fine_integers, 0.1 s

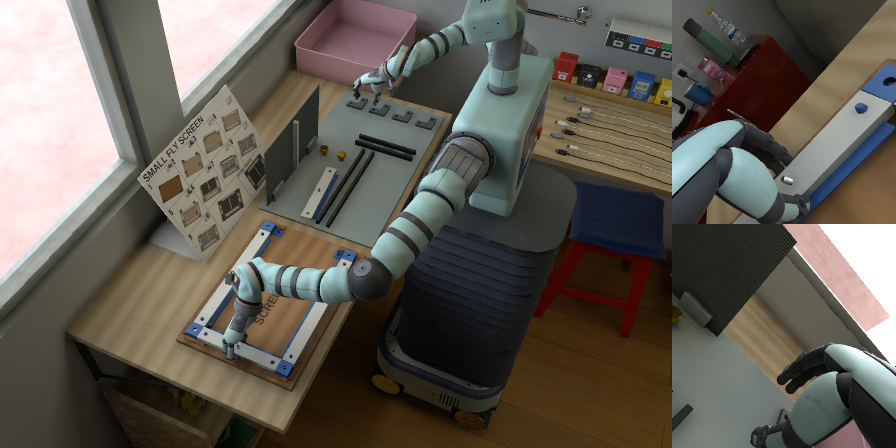R 461 -248 127, 10 0 -99, 99 0 10, 47, tips 12 10 104, 18 69 105, 3 69 105. L 396 645 34, 0 -2 -100, 0 -100 2, 29, tips 12 -17 104, 18 -59 106, 3 -59 105. Base. Camera -162 1263 1384, 29 -60 -75, -90 -43 0
46093,-24842,12708,21714,21667,1102,4672,1227,958,10441,1776,6884,10490,322,6896,10481,39617,64542,3355,31222,-45,62,2909,1163,-1710,10443,1792,-5888,10557,332,-5869,10512,0,0,0

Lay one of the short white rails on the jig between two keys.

46101,-24817,12720,21720,21672,1113,4689,1233,930,10442,1774,6903,10491,325,6914,10484,39620,64538,3228,31220,-31,56,3248,1168,-1516,10442,1792,-6079,10493,332,-6120,10507,2,5,-1
